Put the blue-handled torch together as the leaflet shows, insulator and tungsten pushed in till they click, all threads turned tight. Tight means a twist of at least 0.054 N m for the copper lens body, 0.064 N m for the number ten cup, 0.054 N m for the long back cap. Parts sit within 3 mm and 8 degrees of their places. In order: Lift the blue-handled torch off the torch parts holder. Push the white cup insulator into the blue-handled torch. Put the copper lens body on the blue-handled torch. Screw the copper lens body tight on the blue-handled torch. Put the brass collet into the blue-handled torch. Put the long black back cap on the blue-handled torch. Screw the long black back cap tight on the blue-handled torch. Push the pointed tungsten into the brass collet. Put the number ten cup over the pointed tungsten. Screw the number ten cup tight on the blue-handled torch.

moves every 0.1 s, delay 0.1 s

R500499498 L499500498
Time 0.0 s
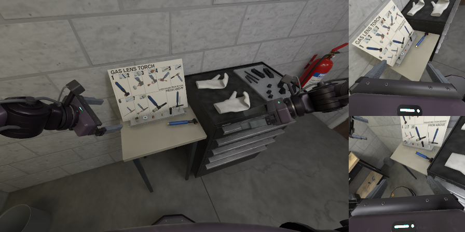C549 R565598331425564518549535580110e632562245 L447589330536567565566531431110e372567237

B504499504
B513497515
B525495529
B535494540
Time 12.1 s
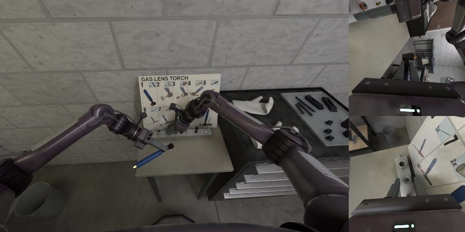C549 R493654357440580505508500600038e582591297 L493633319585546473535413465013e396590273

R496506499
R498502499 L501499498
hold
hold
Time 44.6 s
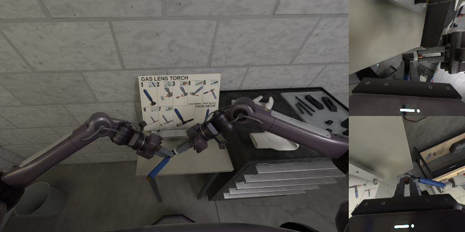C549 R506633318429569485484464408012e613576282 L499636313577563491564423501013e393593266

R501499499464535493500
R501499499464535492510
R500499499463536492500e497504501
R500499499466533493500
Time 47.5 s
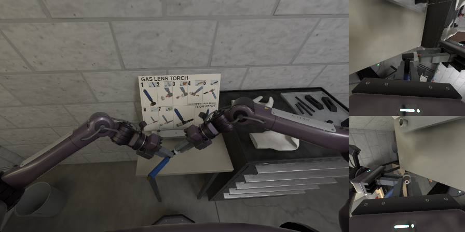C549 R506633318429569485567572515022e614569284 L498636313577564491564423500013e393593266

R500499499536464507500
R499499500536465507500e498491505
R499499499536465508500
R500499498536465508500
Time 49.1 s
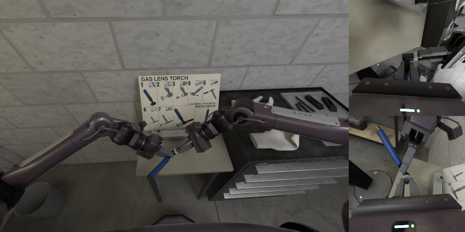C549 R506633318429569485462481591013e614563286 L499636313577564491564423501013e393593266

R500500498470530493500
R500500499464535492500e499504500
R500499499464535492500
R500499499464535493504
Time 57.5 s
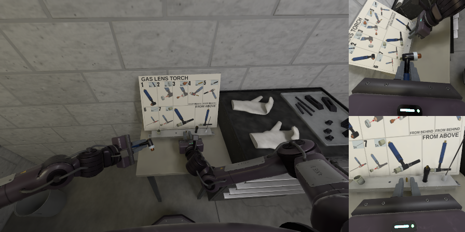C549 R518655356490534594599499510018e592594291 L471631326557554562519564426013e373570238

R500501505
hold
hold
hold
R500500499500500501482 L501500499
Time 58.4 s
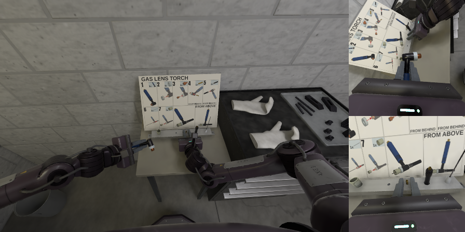C549 R518656359490534594599500510018e592594291 L471631326557554562519564426013e373570238

hold
hold
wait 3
R501496499
R501492499
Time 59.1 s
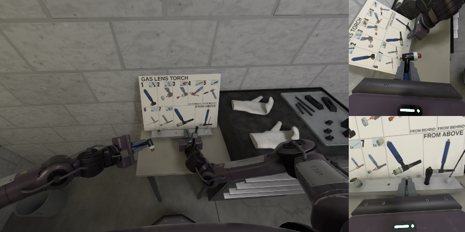C549 R518656359490534594599500511005e592594291 L471631326557554562519564426013e373570238

R500488498499500500500
R500486496497499500500
R500488494490497500500
R499492491484496500500
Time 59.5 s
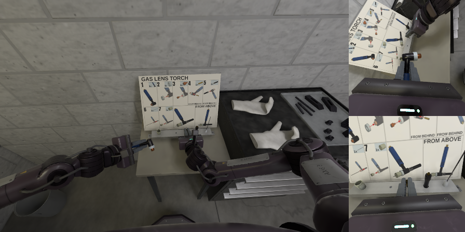C549 R518651358489538592599500512005e595591291 L471631326557554562519564426013e373570238

R499495489482495500500
R500498489483495500500
R500499490484496500500
R500500490483496500500
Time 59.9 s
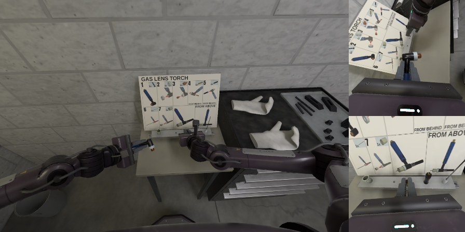C549 R517649354484559579598504518005e606587284 L471631326557554562519564426013e373570238

R500501490483495499500
R502502489483495499500
R501502488481495499500
R500503486477494499500
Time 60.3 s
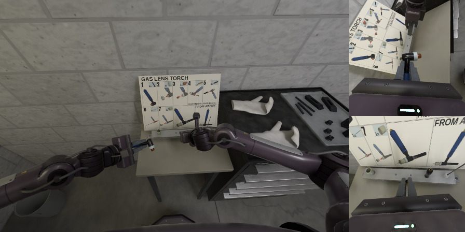C549 R517649350479577560597508523005e607591280 L471631326557554562519564426013e373570238

R500503484474495499500e476500524
R500503483473498500500e477491528
R500502484474504502500e482484526
R501502485477515505500e490480521
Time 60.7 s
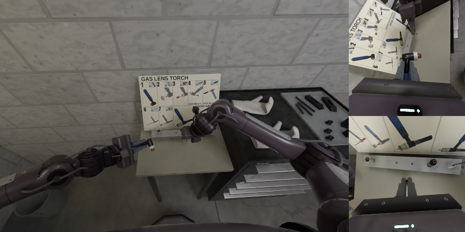C549 R517650344477593527596518522005e599592287 L471631326557554562519564426013e373570238

R501501487481527506500e498479515
R502502490485539506500e503477511
R502502491487546506500e506479507
R503503492488549507500e505493500
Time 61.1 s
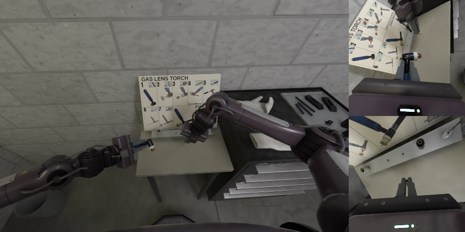C549 R518652339476596513592527470005e598583294 L471631325557554562519564426013e373570238

R503504492488549507500e503506495
R503504492487549507500e501506496
R504505493487549506500e502501498
R504505493488549506500e502504496
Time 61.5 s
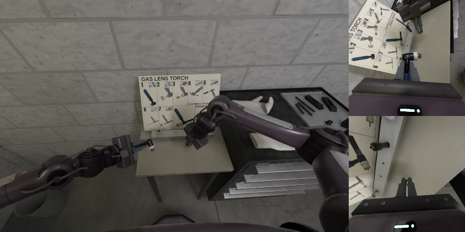C549 R519653336476596512543522412005e600582293 L471631325557554562519564426013e373570238

R504506493488549506500e502509494
R504507494489546506500
R504508495490539505500
R503510497493526504500
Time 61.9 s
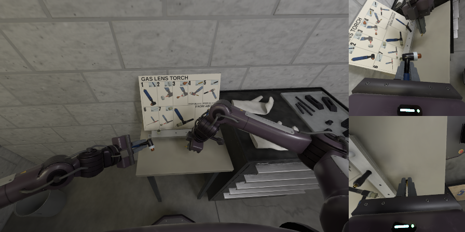C549 R520656334476596512474506404005e601584290 L471631326557554562519564426013e373570238

R502512498497515502500
R501511498499507501500
R500508499
R500505499
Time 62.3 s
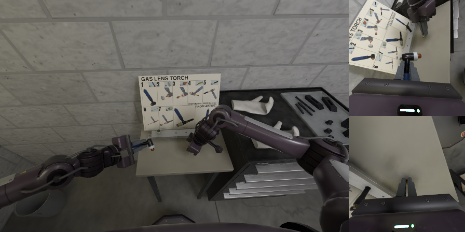C549 R521661333476596512454500411005e602588288 L471631326557554562519564426013e373570238

R500502499500500500510
R500500499500500500508
hold
hold
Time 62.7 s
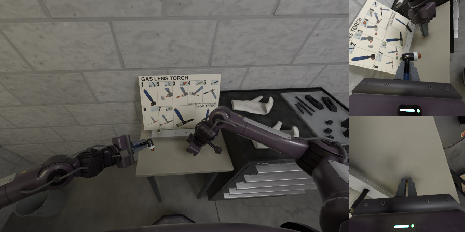C549 R521662333476596512454500411013e601588288 L471631326557554562519564426013e373570238

hold
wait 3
R500499499500500499500
R500499500499500498500
R497500501497500495500
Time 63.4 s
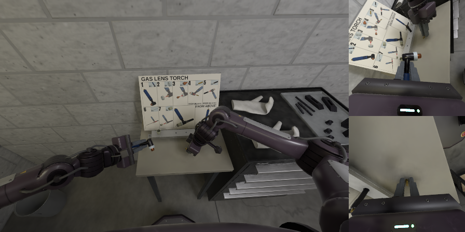C549 R521662333476596512454500411013e601588288 L471631326557554562519564426013e373570238

R495500502496500492500e476493521
R493500503495500490500e470487527 L500499499
R493500503495500489500e467485527
R493500502495500490500e467485524
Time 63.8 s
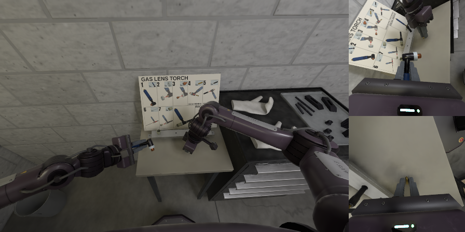C549 R518663335487599506454500411013e592586296 L471631326557554562519564426013e373570238

R495500502496500491500e470485519
R498500501497500494500e480488512
R500500500
hold
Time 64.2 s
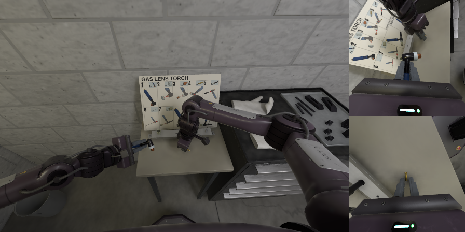C549 R516663336500600500454500411013e581580304 L471631325557554562519564426013e374570238

R501500499
R500500499500500500487
hold
hold
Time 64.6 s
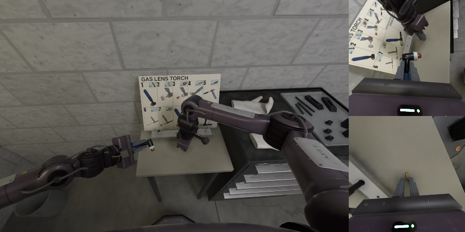C549 R516664336500600500454500411013e580580304 L471631325557554562519564426013e373570238

hold
hold
hold
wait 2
R501496499e500493503
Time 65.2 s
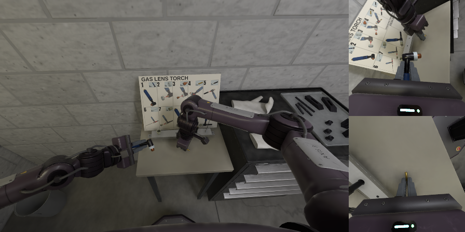C549 R516664336500600500454500411005e580580304 L471631325557554562519564426013e373570238

R501491499500500501500e502489504
R500484500500501504500e508487502
R497479501500502508500e515484500
R494475501499504516500e525485495 L502499499
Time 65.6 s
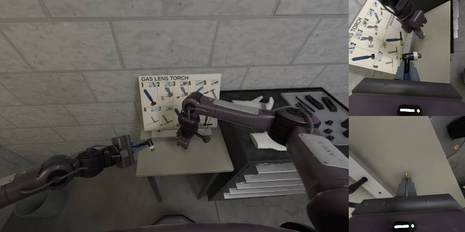C549 R515659336496600500454498411005e582575305 L471631325557554562519564426013e373570238

R491472502497506522500e534492487 L504499499
R489470504496507526500 L512500500
R488469504496507528500 L520502500
R488469504496507528500 L530503501
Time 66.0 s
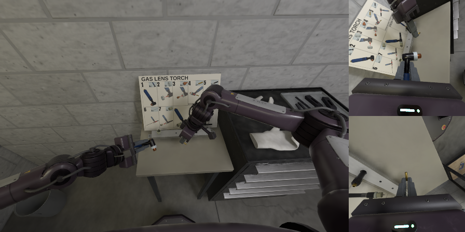C549 R511647338464593497450478417005e595572300 L474631326557554562519564426013e374572239

R488468504495506528500 L537504501
R488468504494506529500 L539503502
R490469503493506528500 L538502503
R492472501493505525500 L537501504500500501500e523526525
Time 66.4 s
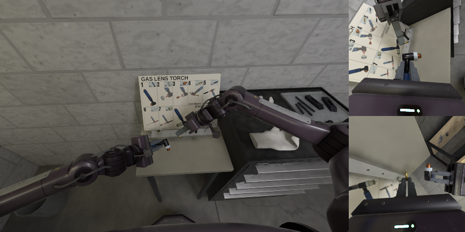C549 R505633340428570496457451424005e606576290 L489633327557554562519565426013e380586247

R494477499494503522500 L533500505e522520525
R498487496496502515500 L523499504e516513519
R500496494498501508500 L514499502e510508512
R500500494 L506498500
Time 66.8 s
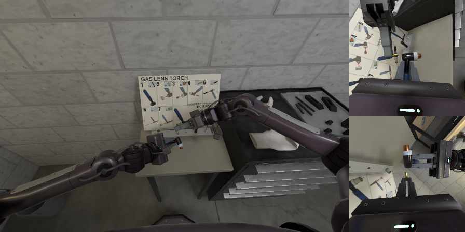C549 R503625339412547495469435430005e610580283 L502634329556555562519565426013e389595256

R500500495500500501500 L501499499
R500500497
hold
hold
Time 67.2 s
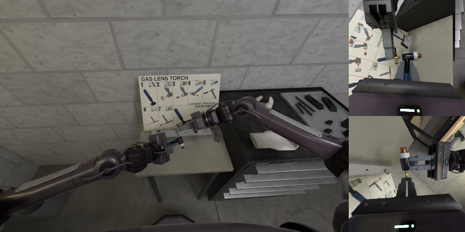C549 R503625338411546495471435430005e612581282 L503633330557555562519565426013e390596258

hold
hold
R498499498 L499499499
hold
L499500499
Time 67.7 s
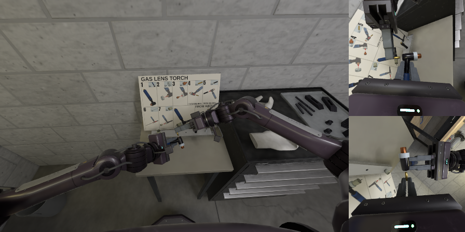C549 R503625338411546495470435430005e612581282 L503633330557555562519565426013e390596258

hold
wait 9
R500500499
R500501498
R500501497501500500500
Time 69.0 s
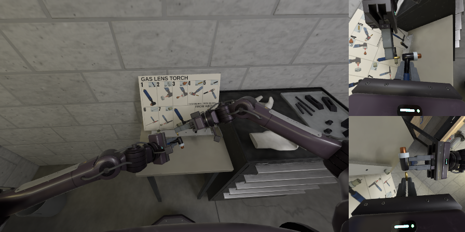C549 R503625338411546495470435430005e612581282 L503634330557555562519565426013e390596258

R500502496
R501502495
R502503495
R502502496
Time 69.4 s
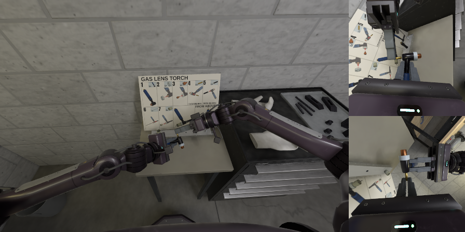C549 R503626337411546495470435430005e612581281 L503634330557555562519565426013e390596258

R501501497
R500500498
hold
hold
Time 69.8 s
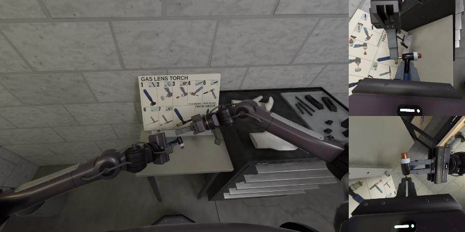C549 R504627336411546495470435430005e613581280 L503634330557555562519565426013e390596258

R500500498
R501500497
R501501496
R501502496
R501502496
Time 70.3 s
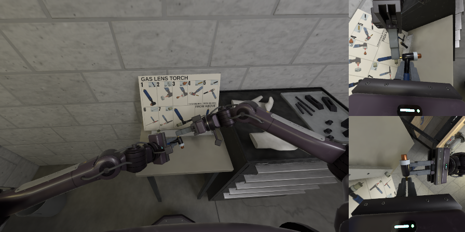C549 R504628335411546495470435430005e613581280 L503634330557555562519565426013e390596258

R501501497
hold
hold
R499500499500500501510
R499500499500500501508
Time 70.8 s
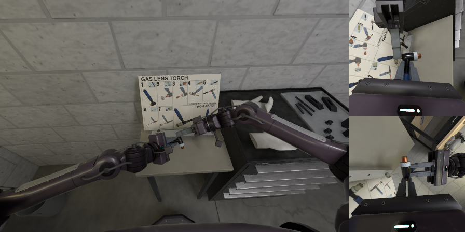C549 R505629335411546495470435430005e613581279 L503634330557555562519565426013e390596258

R500499498
hold
hold
hold
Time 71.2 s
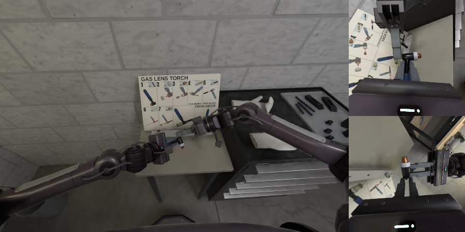C549 R505629334411545495471435430014e614582279 L503634330557555562519565426013e390596258

hold
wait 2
R501498499
R503497500501500499500
R508494502504500499500
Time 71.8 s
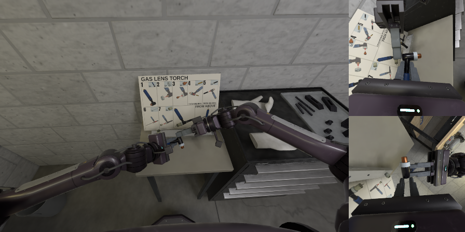C549 R505628335411545495471435430013e614582279 L503634330557555562519565426013e390596258

R512493503508499499513 L499499498
R514498505519497497500 L497499498499500499500
R513503506531496494500 L492499497498500499500
R511508507540495491500 L483500495494501498500
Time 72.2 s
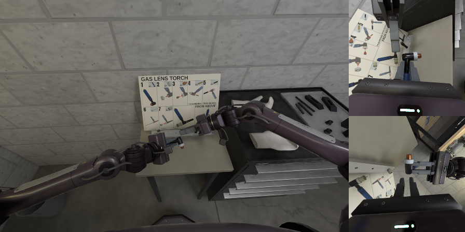C549 R509627336412548500471447420020e617579276 L502634330557555562519564426013e389595257

R510511507545493487500 L475501493491501496500
R509512507545491484500 L468502492488501495500
R510512507545491481500 L465502492486502495500
R511513507543491478500 L464501492485502495500
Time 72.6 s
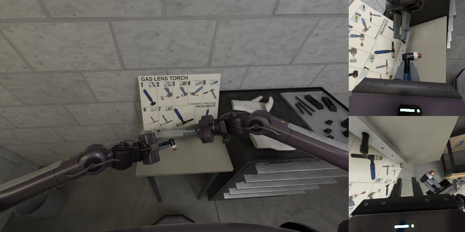C549 R514631340420555525477511403026e621576270 L492634327561559554521553418013e382587253

R511513507542490475500 L464501492485501496500
R511513506539490473500 L466502492486501496500
R511512506537490470500 L469502493488501497500
R512512506535490467500 L477500494491500498500
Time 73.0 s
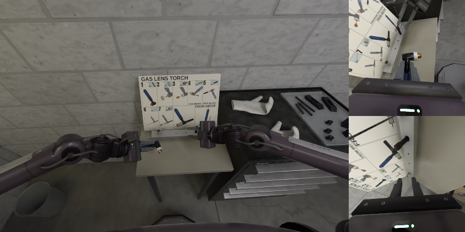C549 R519637344436557550507570429026e623576266 L477636324566565538523532408013e376576247

R512512506534490465500e495508504 L485500496494500499500
R512512505531490463500 L493500498497500499500
R512511505527491462500
R512512505524492461500
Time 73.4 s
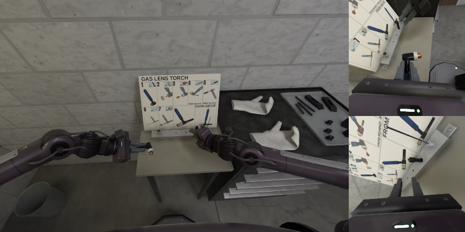C549 R525643347456555571556579474026e622579267 L469636323568566532523522405013e375572245

R512512504522493459500
R511511504520494458500
R511510505517495460500e476518522
R508508507512496468500
